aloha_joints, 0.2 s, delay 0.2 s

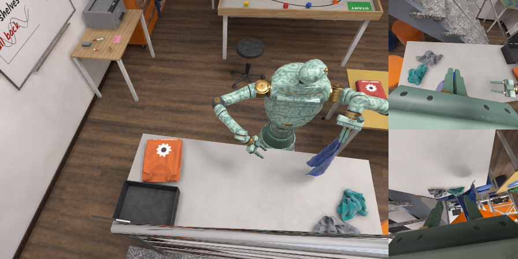R joints 80 70 -77 114 131 -55 -29, 470 -196 259, 23 75 -62, -96 29 -1, 50. L joints 131 40 -76 98 125 -109 82, 512 154 578, 68 -19 -71, -27 -96 1, 4. Torso joints 342. Base. Camera 1248 -392 1766, -51 -16 -85, -16 98 -9
[2.290, 0.691, -1.330, 1.717, 2.182, -1.896, 1.428, 0.03, 1.398, 1.228, -1.337, 1.987, 2.287, -0.960, -0.504, 0.46, 0.342, 0.000, 0.000, 0.000]

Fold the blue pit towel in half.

[2.291, 0.691, -1.330, 1.717, 2.183, -1.897, 1.428, 0.05, 1.398, 1.229, -1.337, 1.987, 2.287, -0.960, -0.505, 0.46, 0.342, 0.000, 0.000, 0.000]
